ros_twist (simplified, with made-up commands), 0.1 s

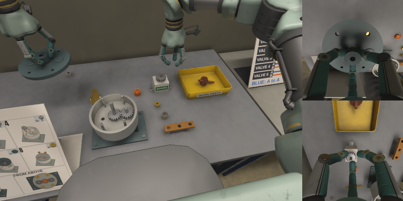R 600 -205 169, 0 -11 -99, -87 50 -5, 26, tips 0 -21 147, 18 11 146, -18 10 146. L 589 275 260, 0 0 -100, 50 -87 0, 33, tips 0 25 145, 22 -12 146, -21 -12 146. Camera 102 -13 569, 60 -11 -79, -18 -98 0

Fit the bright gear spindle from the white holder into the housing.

right_twist: {linear: {x: 0.013, y: 0.087, z: -0.062}, angular: {x: 0.11, y: -0.03, z: 0.00}}
right_gripper: {position: 0.026}
right_thumb: {thumb_x: 0.000, thumb_y: 0.000, thumb_z: 0.000}
right_index: {index_x: 0.000, index_y: 0.000, index_z: 0.000}
right_middle: {middle_x: 0.000, middle_y: 0.000, middle_z: 0.000}
left_twist: {linear: {x: 0.000, y: 0.000, z: 0.000}, angular: {x: 0.00, y: 0.00, z: 0.00}}
left_gripper: {position: 0.018}
left_thumb: {thumb_x: 0.000, thumb_y: 0.000, thumb_z: 0.000}
left_index: {index_x: 0.000, index_y: 0.000, index_z: 0.000}
left_middle: {middle_x: 0.000, middle_y: 0.000, middle_z: 0.000}
